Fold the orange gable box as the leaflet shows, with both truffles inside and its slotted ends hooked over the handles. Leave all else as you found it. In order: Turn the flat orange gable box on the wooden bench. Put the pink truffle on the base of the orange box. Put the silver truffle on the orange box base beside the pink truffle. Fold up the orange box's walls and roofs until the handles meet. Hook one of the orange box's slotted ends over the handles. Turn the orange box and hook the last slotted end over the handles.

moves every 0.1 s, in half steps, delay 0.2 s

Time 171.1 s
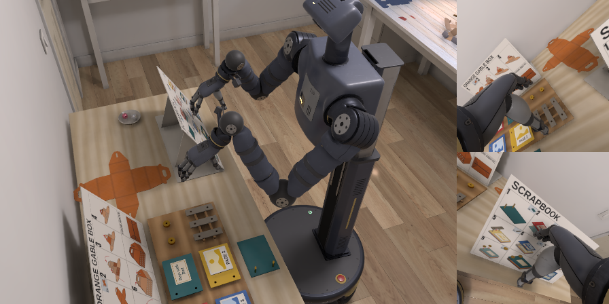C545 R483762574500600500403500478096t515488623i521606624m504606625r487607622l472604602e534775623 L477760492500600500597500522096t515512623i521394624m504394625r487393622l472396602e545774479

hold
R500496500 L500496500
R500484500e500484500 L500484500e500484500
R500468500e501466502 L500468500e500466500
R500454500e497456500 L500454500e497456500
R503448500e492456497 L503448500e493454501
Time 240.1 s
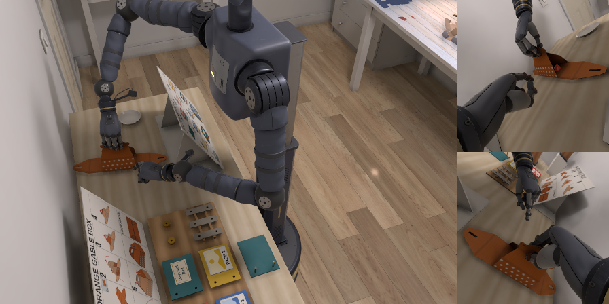C545 R395788554500600500522500402001t517539624i521555626m504555626r488554621l473557609e409686630 L424800519463591516583540462000t532422594i529390621m505460564r490463559l478463554e532759465

Rt501520492i499491496m500496497 L510502481
Rt502520492i499489496m500496498r500498499e501506502 L513502475500496500500
Ri499488495m500496498r500498499l500499500 L513504473500494500500
R501502502t501518493i499487495l500499500e504506507 L513504473500494500500
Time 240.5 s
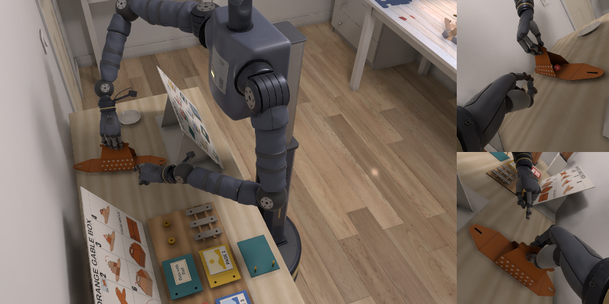C545 R395788554500600500522499402000t516540624i521554626m504553625r487550622l472551609e409686630 L425801516462591516583541463000t532422594i529390621m505460564r490463559l478463554e534759463

Re504508507 L513504473500496500500
R500504500i500487495 L515502471500496500500
R499504498 L514502470501494502500
R502508499 L512504471501494502500
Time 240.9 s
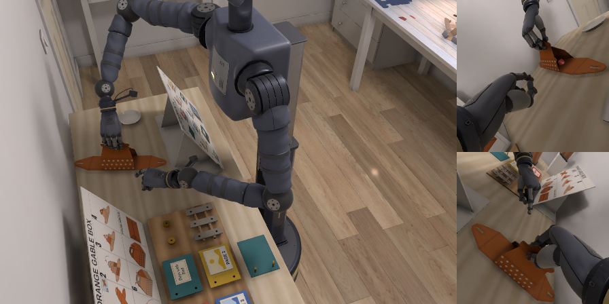C545 R395788554500600500521500402000t517541624i520555626m503552625r487550622l472550609e409688631 L428801510462591515585541467000t532422594i529390621m505460564r490463559l478463554e539758461

R500510500 L513504473500494500500
R500512503 L513504473498494501500
R501516504 L512504471498496501500
R500518506 L512504471500496500500
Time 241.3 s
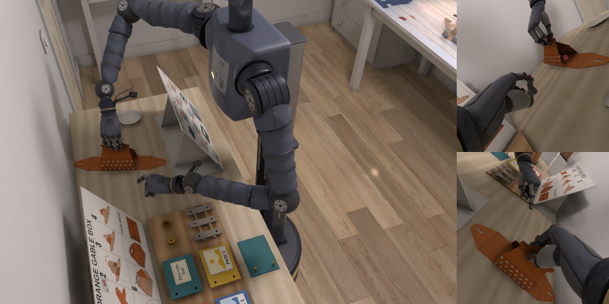C545 R395789553500600499522499402000t517541624i521555626m503552625r487550622l472549609e409689631 L431802504461591514586542471000t532422594i529390621m505460564r490463559l478463554e543756459

R500518506 L509504477500496500500
R500516506 L507504484500496500500
R500514506 L504502489
hold
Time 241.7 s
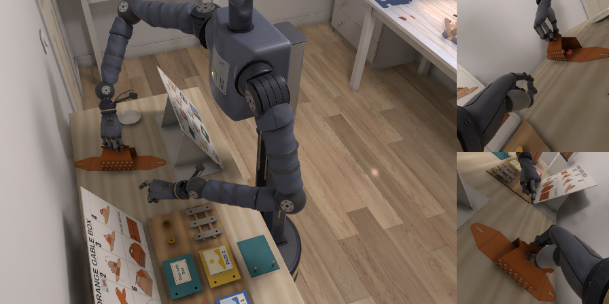C545 R395791554500600499522499402000t517540625i521554626m503553624r487549622l472549609e410690631 L434803498460591512587542473000t532422594i529390621m505460564r490463559l478463554e547755458

hold
hold
hold
hold
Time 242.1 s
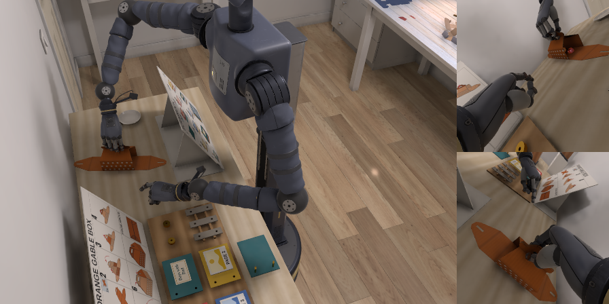C545 R395792554500600499522499402000t517540625i521554626m503553624r487549622l472550609e410691631 L434803496459591512587542474000t532422594i529390621m505460564r490463559l478463554e548754457

Rm501497499
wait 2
R501506504 L501500502
R501504504500500500500 L507500505
R500502503497500500500 L511500507
R500500503 L514500507
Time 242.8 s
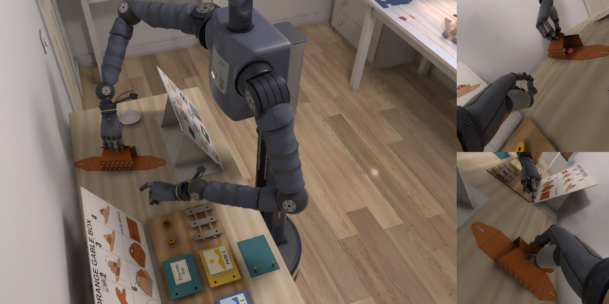C545 R395791554500600499522499402000t517540625i521554626m504553625r487549622l472550609e410691631 L435803497459591512587542474000t532422594i529390621m505460564r490463559l478463554e549754458

R501500504497500500500 L515500505500502500500
R501498504496500501500 L515500505
R500498503494500500500 L515502505
R500496503494500500500 L515502505
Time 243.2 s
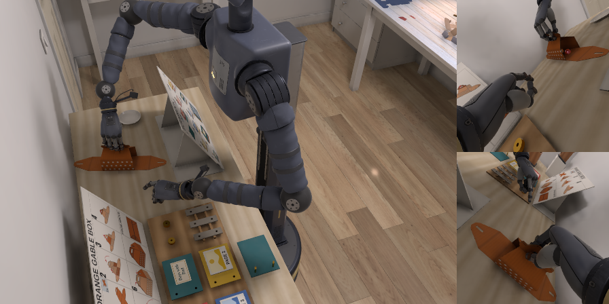C545 R395791555500600496521496402000t517541625i521554626m504553625r487549622l472550609e411691633 L438803498459591512587542474000t532422594i529390621m505460564r490463559l478463554e551754458

R500494503494500500500 L516500507
R500492503494500500500 L519500507500502500500
R500490503493500501500 L529500512
R500484500492500499500t499519492m500498500r501498499 L540500516500502500500
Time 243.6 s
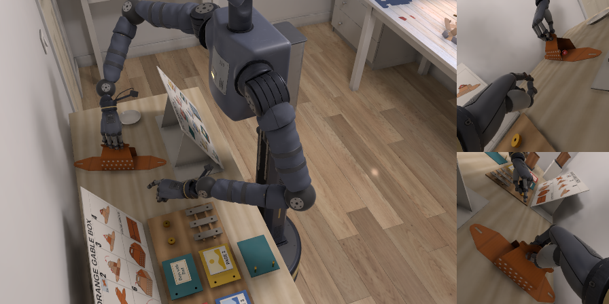C545 R395789555500600492522492403000t517541624i521554626m504552625r487549622l472550609e413693636 L442803499459591512587542473000t532422594i529390621m505460564r490463559l478463554e554753459

R505480496494500500500 L552502521500504500500
R505478488 L561504524500504500500
R511478467498498501500 L565506526500504500500
R515480447 L560504527500504500500
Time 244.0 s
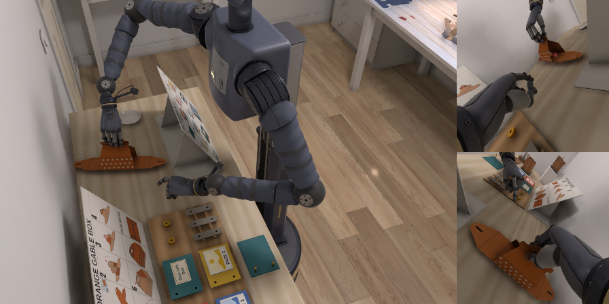C545 R395786554500599487522488403000t517541624i521554626m504553625r488550622l472550609e414693639 L451803503460591513586542471000t532422594i529390621m505460564r490463559l478463554e561751461

R519482436500498500500 L551506522500504500500
R519484431500496500500 L540506519500504500500
R523488428 L531508515
R523488428500496500500 L525508513502502499500
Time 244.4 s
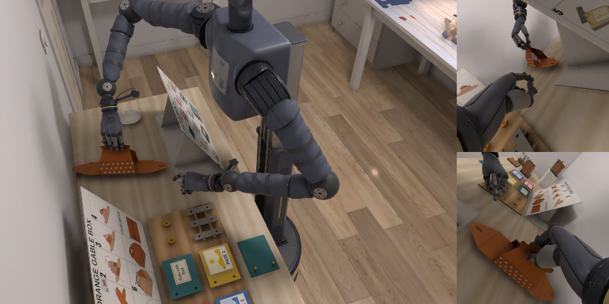C545 R399781543500599487523487404000t517541624i521554626m504553625r488550622l472550609e411690633 L463804509460591514585542469000t532422594i529390621m505460564r490463559l478463554e572746464

R522486431 L520510514502502499500
R521484432500498500500 L516510513500502500500
R519476442 L508518512
R513470457500498500500 L498524510500502500500
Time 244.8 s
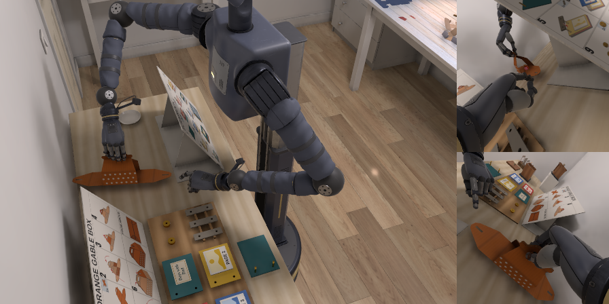C545 R404779527500599487526487404000t517541624i521554626m504553625r488550622l472550609e405686619 L469806512461591515585542468000t532422594i529390621m505460564r490463559l478463554e575744466

R507476478 L488520505
R503486495 L486514502
L490508501
R500498503
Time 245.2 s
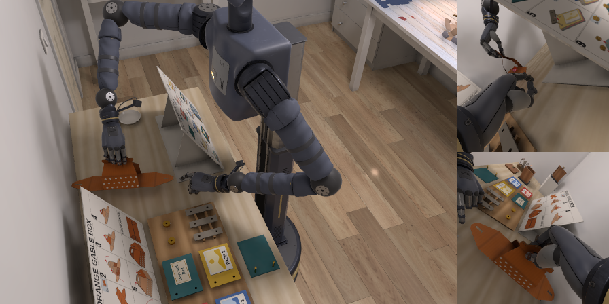C545 R406774519500599487527488404000t517541624i521554626m504553625r488550622l472550609e402681610 L468811514461591515584542467000t532422594i529390621m505460564r490463559l478463554e574746468

hold
hold
hold
hold
L502500499
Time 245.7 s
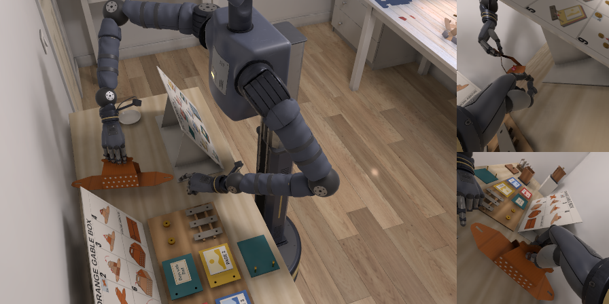C545 R406773519501599487527487405000t517541624i521554626m504553625r488550622l472550609e402680610 L467811514461591516584542467000t532422594i529390621m505460564r490463559l478463554e573747468

hold
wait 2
L489504496
L475506492
R500502497 L469504492
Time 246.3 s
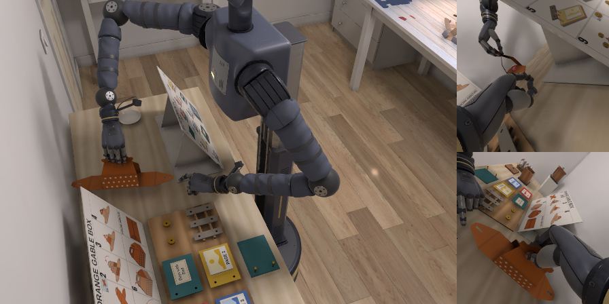C545 R406773519501599487527487405000t517541624i521554626m504553625r488550622l472550609e402680610 L467811514461591516584542467000t532422594i529390621m505460564r490463559l478463554e573747467

R500508494504500499500 L471504494
R502518487511500501500 L480504496
R503528482515500503500 L493500498
R501534483514500504500 L499498498
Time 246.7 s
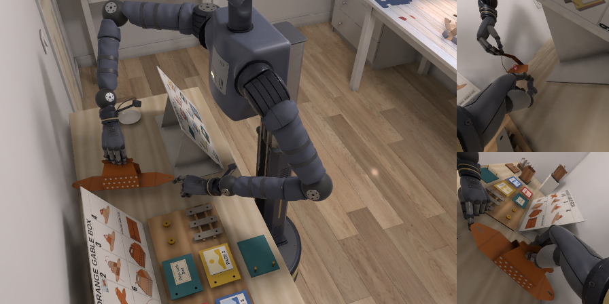C545 R406775519501599489527490404000t517541624i521554626m504553625r488550622l472550609e402680609 L461813512461591515584542467000t532422594i529390621m505460564r490463559l478463554e568749466

R502536487511500504500 L497498500
R502538496506500500500 L493498498
R500538500 L489498496500498500500
R500536503500500500500 L484496493
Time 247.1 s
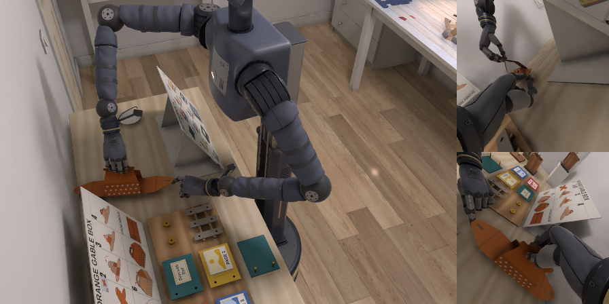C545 R407782516499600499527499404000t517541624i521554626m504553625r488550622l472550609e401678596 L460812512461591516584542467000t532422594i529390621m505460564r490463559l478463554e566750465

R500530500 L481492490500500500500
R501522502494500500500t501519492i499488495m500497498 L481484490
R501514502490500501500 L479474491
R501512507489500499500 L479470494
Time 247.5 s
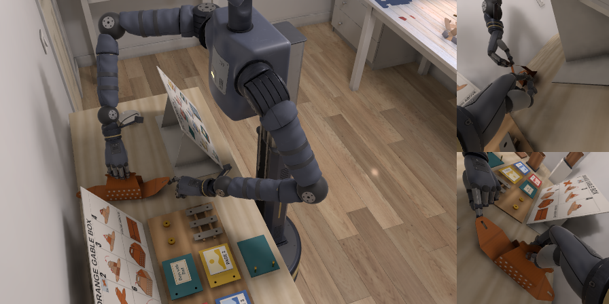C545 R406789516499600499527499404000t517541624i521554626m504553625r488549622l472550609e401685594 L456811510461591515584542467000t532422594i529391621m505460564r490463559l478463554e564751464

R499512508489500499500 L478468495
L475472495
R500506503497500500500 L471476494
L467484492
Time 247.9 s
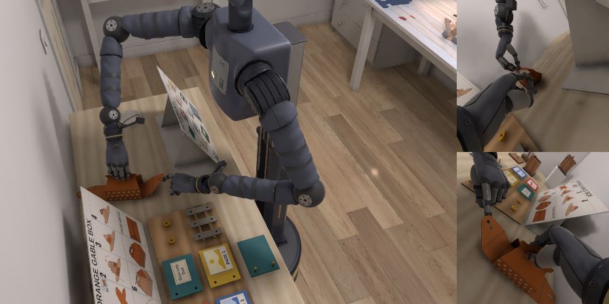C545 R406791517499600490527491404000t517541624i521555626m504553625r488549622l472550609e402693602 L451804508461591515584542467000t532422594i529391621m505460564r490463559l478463554e560751460

L464488494
R500506503 L462494496
L463500497
L470504499
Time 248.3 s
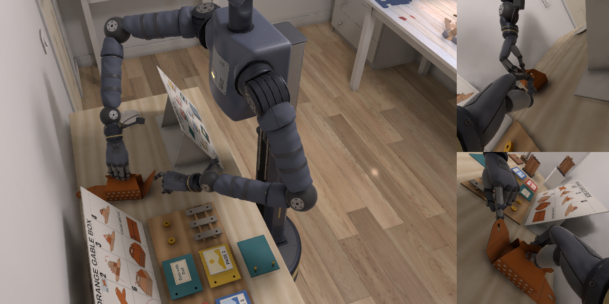C545 R406791516499599490527490404000t517541624i521555626m504553625r488549622l472550609e402693603 L444801507461591515584542467000t532422594i529391621m505460564r490463559l478463554e555753459

L480506498
L489504499
hold
hold
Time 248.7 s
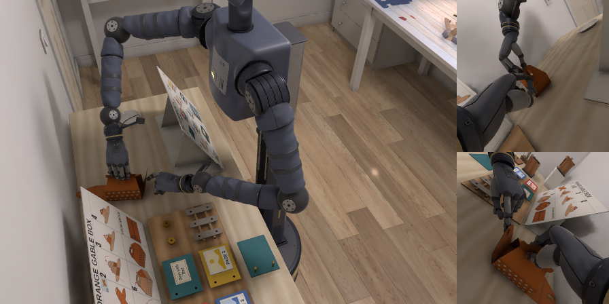C545 R406791516500599489527490404000t517541624i521555626m504553625r488549622l472550609e402694603 L439802507461591515584542467000t532422594i529391621m505460564r490463559l478463554e549754458

hold
R501506504494500500500 L496500498
R501506507486500499500 L492500499
R501506510483500499500 L489500499
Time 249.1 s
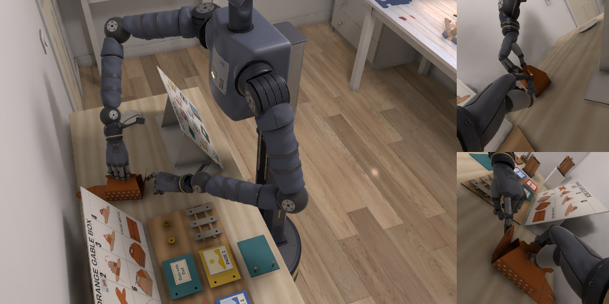C545 R406791516500599488527488404000t517541624i521555626m504553625r488550622l472550609e402695605 L438802507461591515584542467000t532422594i529391621m505460564r490463559l478463554e548755458

R501508510486500499500 L489500499
R501508507486500499500 L489500499500502500500
R500506506486500499500 L490500498
R500506506492500499500 L493500498
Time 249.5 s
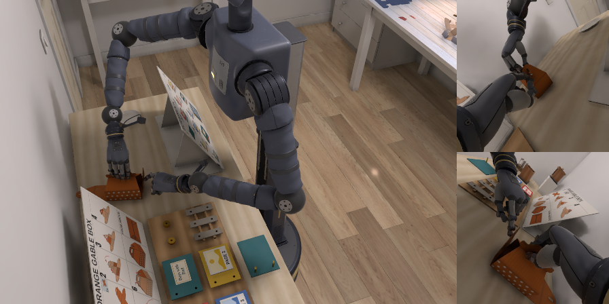C545 R406792517500597476527477407000t517541624i521555626m504553625r488550622l472550609e407705615 L436802507461591516584542467000t532422594i529391621m505460564r490463559l478463554e546755457

hold
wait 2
L497500500
L494500500
L490500498
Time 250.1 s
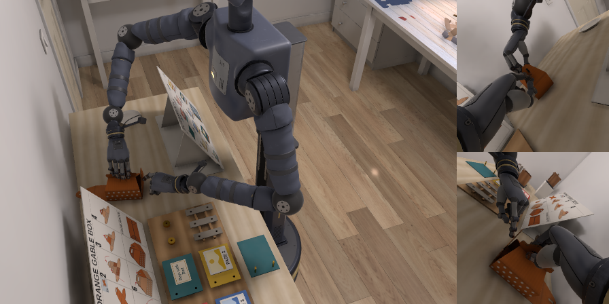C545 R406792518500596472527473407000t517542624i521555626m504553625r488550622l472550609e409709617 L435802506461591516584542466000t532422594i529391621m505460564r490463559l478463554e545755457

R500504500503500500500t500518493 L489502499
L487502500
L489500499
R500502503503500500500 L489500499
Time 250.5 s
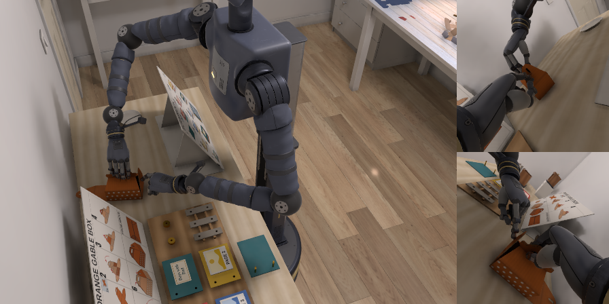C545 R406792518500596473527474407000t517542624i521555626m504553625r488550622l472550609e408708617 L433802506461591516584542466000t532422594i529391621m505460564r490463559l478463554e543755457

L486500499
R500504500 L489500499i499499500
R500504500502500499500 L492500499
Li499497499
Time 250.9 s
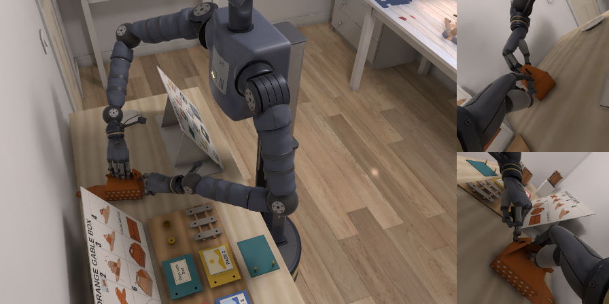C545 R406792518500597474527475407000t517542624i521555626m504553625r488550622l472550609e408707616 L431802506461591516584542466000t532422594i530392622m505460564r490463559l478463554e541756456

Li499496499
Li498495498
hold
L499502498
R503500500503500500500 L507500496i498495498
R503494500504500499500 L519500494i498495498
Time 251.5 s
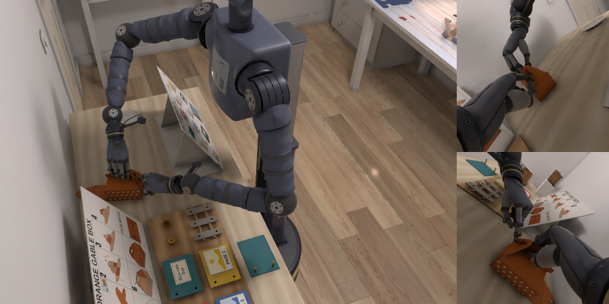C545 R406792518500597475527476407000t517542624i521555626m504553625r488550622l472550609e407707616 L430802506460590516584543466000t532422594i529392622m505460564r490463559l478463554e540756456

R503484500504498499500 L531500490i500498499
R507472508503492500500e495476504 L538500483i501502501
R519464531503476500500e506484532 L533502474500504500500
R530464556501458502500e512490545 L525502468500508500500
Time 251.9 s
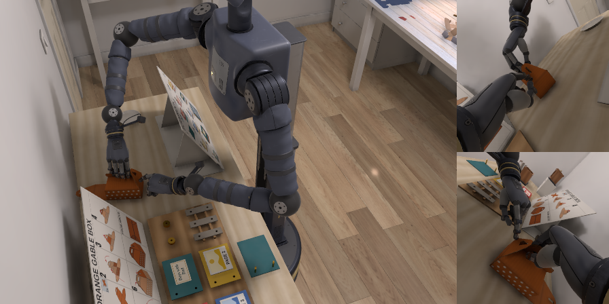C545 R406790518501597477528478407000t517541624i521555626m504553625r488550622l472550609e406702615 L435802504461591516584542466000t532422594i528387620m505460564r490463559l478463554e546753454

R534468571500446500500 L517502467500510500500
R533470572500442500500 L511502470500512500500
R530474569500442500500 L509506474500512500500
R525478566502442499500 L506506476500510500500
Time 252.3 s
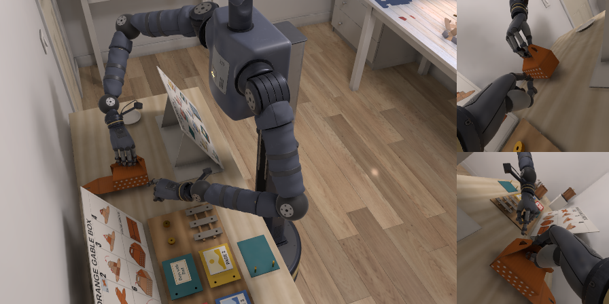C545 R412783529506598479552479417000t517541624i521555626m504553625r488550622l472550609e408700623 L440802499461590518582543462000t532422594i528390621m505460564r490463559l478463554e546748446

R515482564502440499500 L504504480500510500500
R507484560502440499500 L501504483502512499500
R496488554502440499500 L497506490500512497500
R482492547502440499500 L492508494499510498500
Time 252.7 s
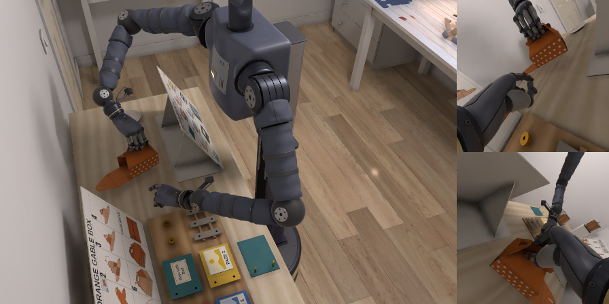C545 R418777545515598484585479452000t517541624i521555626m504553625r488550622l472550609e409697626 L441803493463590521578543454000t532422594i528390621m505460564r490463559l478463554e539738432

R473494542500442500500 L486510502500510500500
R470494539500442500500 L481512506500510500500
R465496536502440499500 L474514509500512500500
R458498531503440500500 L468516515500512500500
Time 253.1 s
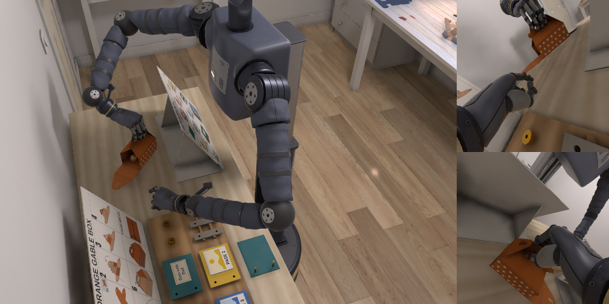C545 R415776555520598491597479488000t517541624i521555626m504553625r488550622l472550609e407697621 L439805492465591524575542449000t532422594i528390621m505460564r490463559l478463554e532735428

R447498524501440502500 L462518520500510500500
R444498521500442500500e486490441 L460520524502510499500
R452498515500454500500 L466516521500508500500
R465498509501468502500 L475510517500506500500
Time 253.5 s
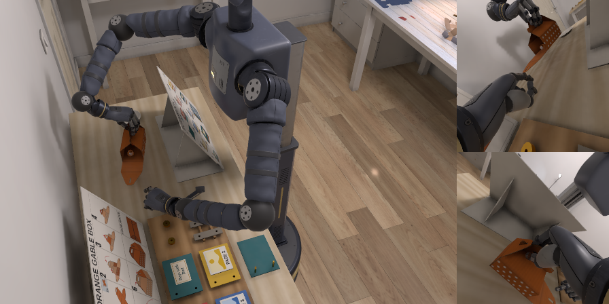C545 R406775562522598501592479532000t517541624i521555626m504553625r488550622l472550609e404696611 L433809495467591526570542443000t532422594i528390621m505460564r490463559l478463554e518733427

R483498504501484502500 L489506509
R496500501 L497500503
hold
hold
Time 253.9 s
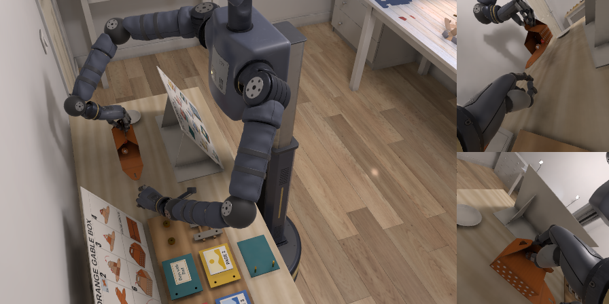C545 R398775565521597507582479553000t517541624i521555626m504553625r488550622l472550609e402694603 L427811499469591528568542440000t532422594i528390621m505460564r490463559l478463554e507732429

L492502509
L483504520
R500502500 L480502525
R498508501 L481502527
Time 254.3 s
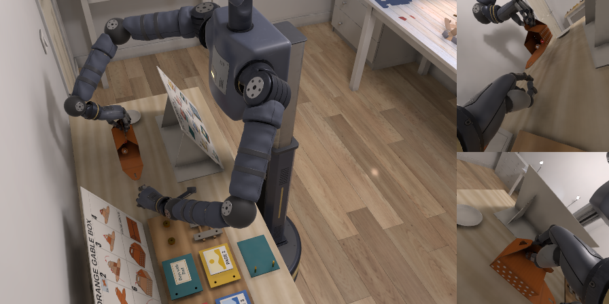C545 R398775565521598507582479553000t517541624i521555626m504553625r488550622l472550609e402695603 L426811500468591528568542440000t532422594i528390621m505460564r490463559l478463554e507732430

R497520500500500497500 L489502518
R496532498502500496500 L498502507
R497538497502500496500 L501500502
R499538498 L503498503
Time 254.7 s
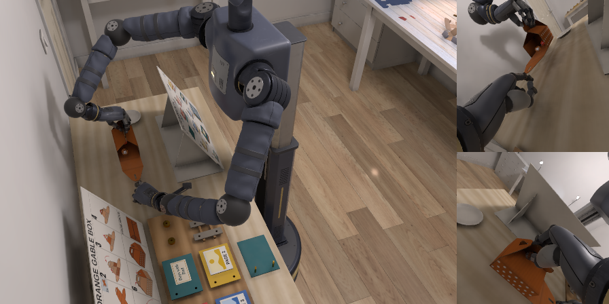C545 R397777565522597507582478553000t517541624i521555626m504553625r488550622l472550609e402696602 L422812505469591528568542440000t532422594i528390621m505460564r490463559l478463554e504735433

R499538498 L502498506
R500538500500500500500 L502498511
R501534502 L503498516
R500530500t499518492i499488496 L503496519
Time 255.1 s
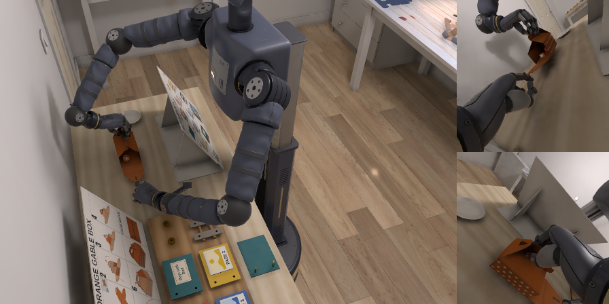C545 R397785565524597508581476553000t517541624i521555626m504553625r488550622l472550609e403702597 L423812505469591528568542440000t532422594i528390621m505460564r490463559l478463554e504736434

R500518500 L501486523
R500506500 L501476526
R500504500 L498472525
L497470524
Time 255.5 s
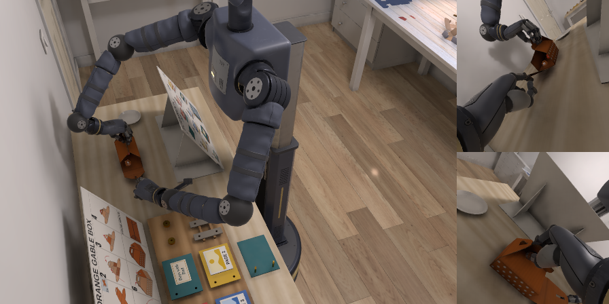C545 R397792565524597508581475553000t517542624i521555626m504553625r488550622l472550609e405706594 L423811510469591528568542440000t532422594i528390621m505460564r490463559l478463554e506738435

L495472525
L492476528
L490480532
L489486533
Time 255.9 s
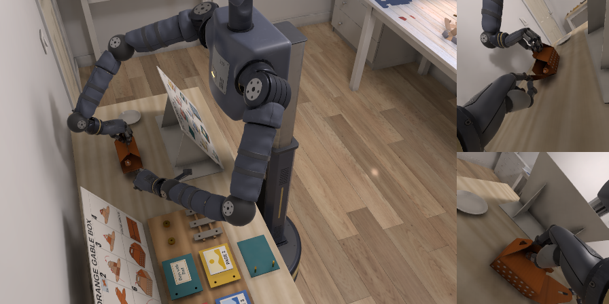C545 R397792565524597508581475553000t517542624i521555626m504553625r488550622l472550609e405706594 L423804515469591528568542440000t532422594i528390621m505460564r490463559l478463554e507740437

L489494536
L487500534
L489504533
L489504530
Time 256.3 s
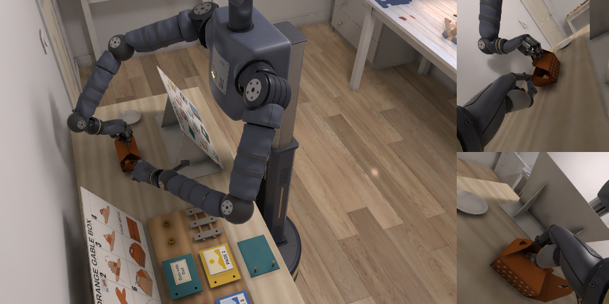C545 R397792565524597508581475553000t517542624i521555626m504553625r488550622l472550609e405706594 L420801523469591528568542440000t532422594i528390621m505460564r490463559l478463554e505745443

L488502526
L490500522
L494500518
L496502514
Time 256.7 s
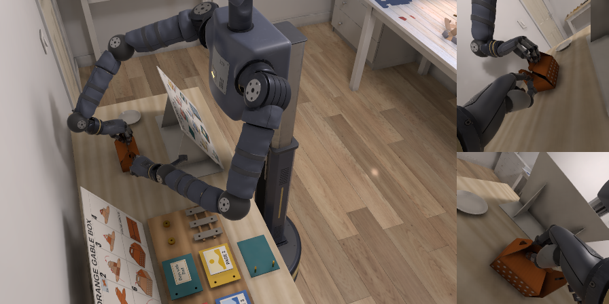C545 R397792565524597508581475553000t517542624i521555626m504553625r488550622l472550609e405706594 L418802529469591528568542440000t532422594i528390621m505460564r490463559l478463554e504747447

L495502512
L495500512
L495500512
L495500512i501500500
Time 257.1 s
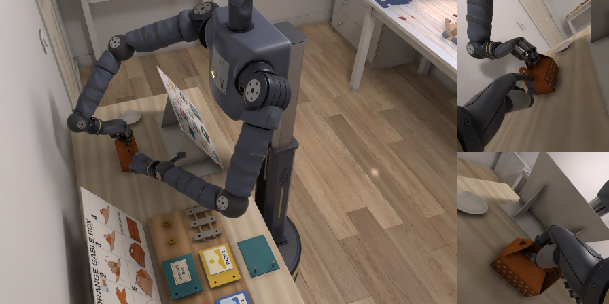C545 R397792565524597508581475553000t517542624i521555626m504553625r488550622l472550609e405706594 L417802532468591528568542440000t532422594i528390621m505460564r490463559l478463554e503749450

L495500510
L498500507
Li502498499
L498502504i502497499
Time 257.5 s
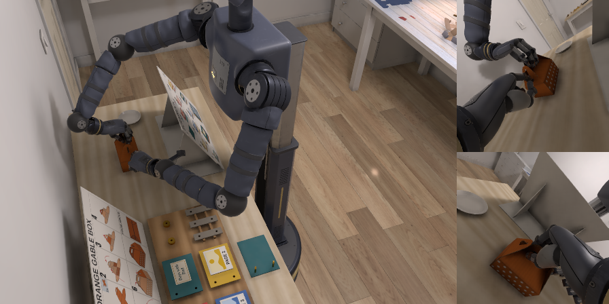C545 R397792565524597508581475553000t517542624i521555626m504553625r488550622l472550609e405706594 L416802535468591528568542440000t532422594i528392622m505460564r490463559l478463554e502749452

Li502496498
Li502496498
Rt499513495i499491496m500498499
Rt500504499i500497499m500499500r500499500 L500500503i502496498
Rt500499500i500501500m500501500r500501500l500501500 L502500499
Rt500498500i500502500m500502500r500502500l500503500 L505500493i503496499
R500502500t500497500i500503500m500504500r500504500l500504500 L507500489
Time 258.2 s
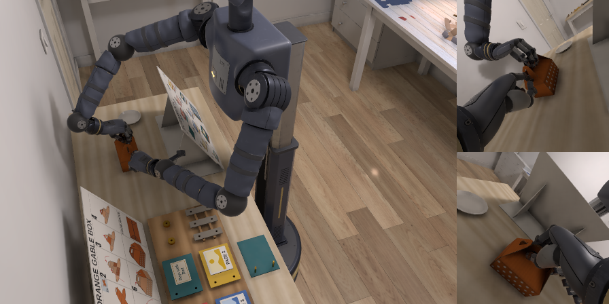C545 R397792565524597508581475553000t517541624i521556626m504553625r488550622l472550609e405706594 L416802535468590529568543440000t532422594i528392621m505460564r490463559l478463554e502750452

R500500500t500496500i500504500m500505500r500505500l500505500 L507500486i500501501
R500498500t499486500i500511499m500512500r500515500l499516500 L508500482i498502501
R502492499t498479500i499517499m500514500r500519500l500519500 L511498480i498502501
R502484499t498475500i499519499m500523500r500527500l501523501 L513494478
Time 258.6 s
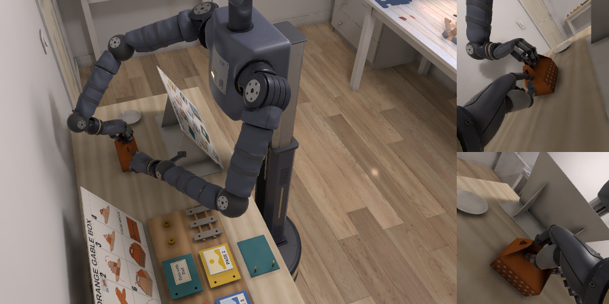C545 R397792565524597508581476553005t517538624i521559626m504557625r488554622l473553609e405706594 L417802533468591528568542440000t532422594i531388620m505460564r490463559l478463554e503749450

R500470500t499476500i500523500m500524500r500521500l498525500 L515482477
R500458500t499484500i500516500m500516500r500513500l500517500 L513470475
R500448500m500509500r500509500l501508499 L515462474
R500442500l502504499 L516456473
